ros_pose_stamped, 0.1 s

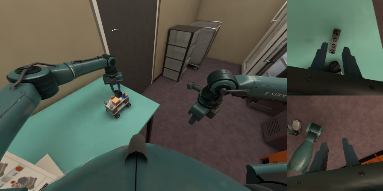R 320 -242 113, 0 -1 -100, 56 -83 1, 30. L 609 157 51, 0 0 -100, 21 -98 0, 31. Base. Head -3 46. Camera 110 -4 496, 70 -4 -72, -5 -100 0
right_pose: {position: {x: 0.3197, y: -0.2422, z: 0.1129}, orientation: {x: 0.957, y: 0.291, z: -0.002, w: 0.004}}
right_gripper: {position: 0.0297}
left_pose: {position: {x: 0.6086, y: 0.1574, z: 0.0508}, orientation: {x: 0.994, y: 0.105, z: -0.002, w: 0.001}}
left_gripper: {position: 0.0305}
base: {forward: 0.0000, left: 0.0000, turn_left: 0.000}
head: {pan: -0.053, tilt: 0.798}

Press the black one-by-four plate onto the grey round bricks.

right_pose: {position: {x: 0.3197, y: -0.2422, z: 0.1128}, orientation: {x: 0.957, y: 0.291, z: -0.002, w: 0.004}}
left_pose: {position: {x: 0.6061, y: 0.1585, z: 0.0378}, orientation: {x: 0.994, y: 0.106, z: -0.002, w: 0.001}}
base: {forward: -0.0001, left: 0.0000, turn_left: 0.000}
